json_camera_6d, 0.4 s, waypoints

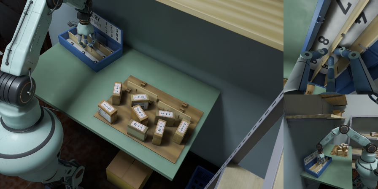R -323 -294 1473, -10 66 75, 67 -51 54, 19, tips 0 -18 147, 15 9 146, -14 9 146. Base. Camera 1047, 8 -63 -78
{"arm": {"position": [-0.323, -0.294, 1.473], "rotation": [-0.732, -0.557, 0.392, 0.674, -0.508, 0.536], "gripper": 0.019, "thumb": [0.000, -0.018, 0.147], "index": [0.015, 0.009, 0.146], "middle": [-0.014, 0.009, 0.146]}, "base": [0.000, 0.000, 0.000]}

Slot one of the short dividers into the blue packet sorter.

{"arm": {"position": [-0.284, -0.287, 1.425], "rotation": [-0.676, -0.598, 0.430, 0.731, -0.465, 0.500], "gripper": 0.019, "thumb": [0.000, -0.018, 0.147], "index": [0.015, 0.009, 0.146], "middle": [-0.015, 0.009, 0.146]}, "base": [0.000, 0.000, 0.000]}
